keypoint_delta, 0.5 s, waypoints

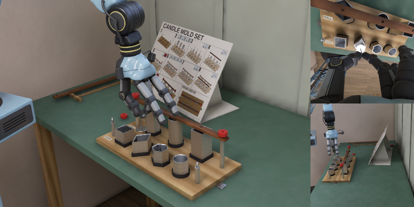R -71 557 1136, 8 99 -6, 78 -10 -61, 0, tips 0 -13 176, 30 107 170, 0 9 179, -30 106 171. Base. Camera 719, -2 43 90, 100 5 0

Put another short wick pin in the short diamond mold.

R499523501502500499502499499t500505498i500500500m500492497r500500500 B500500500
